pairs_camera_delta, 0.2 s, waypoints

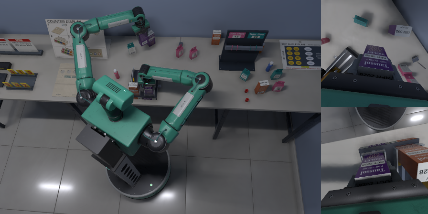R -79 -131 1758, 7 40 91, -99 -4 9, 57. L -124 -488 1780, 5 40 92, 85 -50 17, 57. Base. Camera 1658, -6 -40 -91

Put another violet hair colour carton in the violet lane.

R: position x=+0 y=+2 z=+3 rotation rx=+0.0 ry=+0.1 rz=+0.1 grip=-3 | L: position x=+0 y=+0 z=+0 grip=-3 | base forward=+0 left=+0 turn_left=+0.0
